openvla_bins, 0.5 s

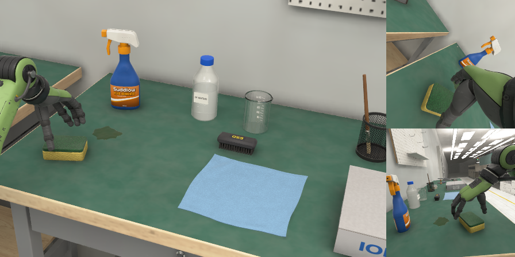R -309 11 1221, 22 88 43, 22 -47 86, 96, tips 15 -12 123, 21 106 124, 4 106 125, -13 107 122. Camera 674, 4 -87 -49

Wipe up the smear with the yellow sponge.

127 144 137 128 128 128 255 128 128 128 128 128 128 128 128 128 128 128 128
